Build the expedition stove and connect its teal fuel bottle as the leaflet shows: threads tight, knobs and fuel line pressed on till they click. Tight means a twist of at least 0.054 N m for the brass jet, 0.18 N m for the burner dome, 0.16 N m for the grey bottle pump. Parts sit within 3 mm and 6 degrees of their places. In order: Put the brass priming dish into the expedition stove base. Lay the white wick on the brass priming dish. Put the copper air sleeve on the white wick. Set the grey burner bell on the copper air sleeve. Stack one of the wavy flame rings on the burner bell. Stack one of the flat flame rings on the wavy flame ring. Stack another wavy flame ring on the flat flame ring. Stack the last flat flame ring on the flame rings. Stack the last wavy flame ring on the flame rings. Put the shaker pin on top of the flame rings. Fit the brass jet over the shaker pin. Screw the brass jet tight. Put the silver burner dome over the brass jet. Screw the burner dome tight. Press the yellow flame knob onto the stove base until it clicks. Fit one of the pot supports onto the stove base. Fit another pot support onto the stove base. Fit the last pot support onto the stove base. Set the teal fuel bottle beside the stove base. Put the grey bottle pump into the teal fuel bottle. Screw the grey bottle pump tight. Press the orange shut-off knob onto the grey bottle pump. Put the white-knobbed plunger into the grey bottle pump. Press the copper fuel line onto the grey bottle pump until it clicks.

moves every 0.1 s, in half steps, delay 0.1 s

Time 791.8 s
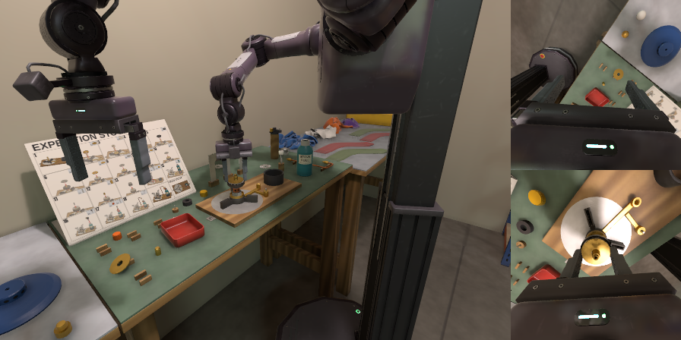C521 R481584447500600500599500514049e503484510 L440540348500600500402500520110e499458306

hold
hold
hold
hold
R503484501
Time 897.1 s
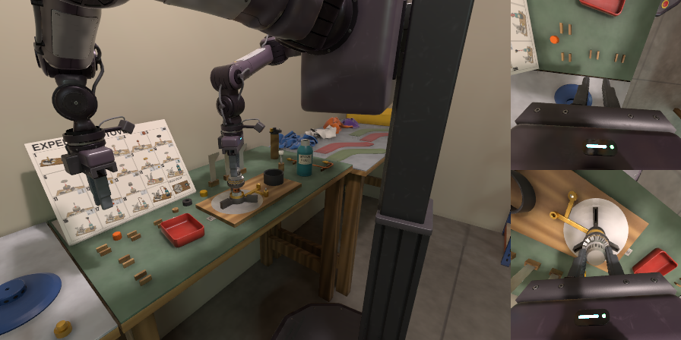C521 R481579447500600500485500401033e519484505 L416565374500600500578500437022e463469323

hold
R504500500500504500513
hold
hold
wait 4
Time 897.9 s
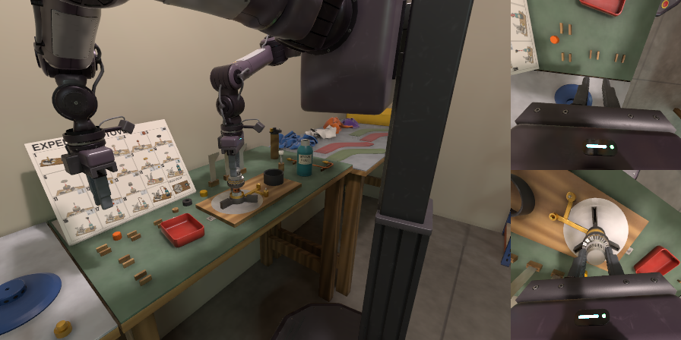C521 R481579447500600500483500401033e519484505 L416565374500600500578500437022e463469323

R503498501
hold
hold
R502484499
R502456499e498472501
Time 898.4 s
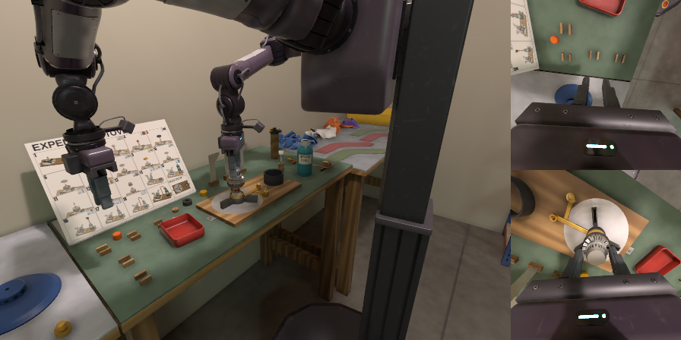C521 R481579448501600500482500402046e519484505 L416565374500600500578500437022e463469323

R487448511501492502500e496444500
R456462530500480500500e493446494
R438496539500472500500e491476486
R436534541500470500500e486508480
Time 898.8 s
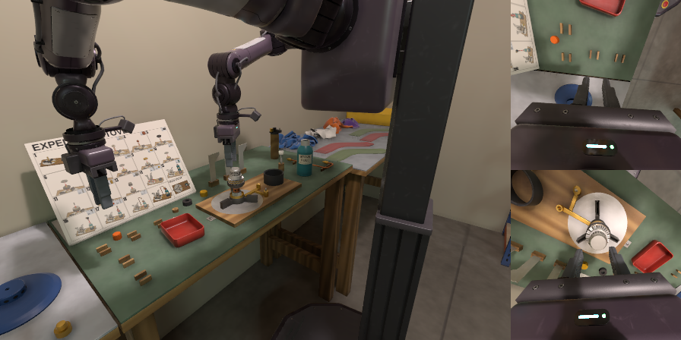C521 R476570450500600500489500401046e519475504 L416565374500600500578500437022e463468323

R440556540500470500500e482524470
R443566536500472500500e480532463
R447570535501474502500e480538458 Le497504503
R447570535501474502500e481542450
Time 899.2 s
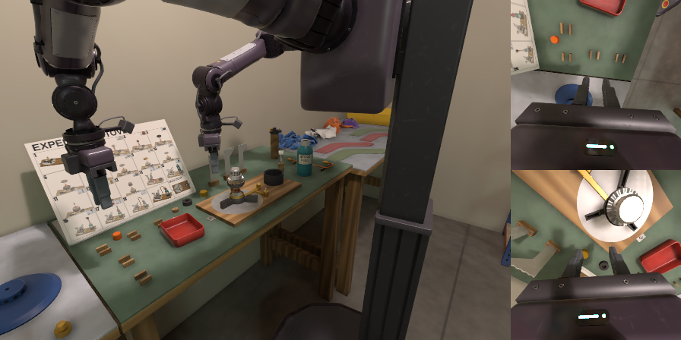C521 R462581459501600500512500401046e515479498 L416565374500600500578500437022e463470323

R450564532499476503500
R457560527499478503500
R469546520501486502500e491556448
R490534508501494502500e498546467
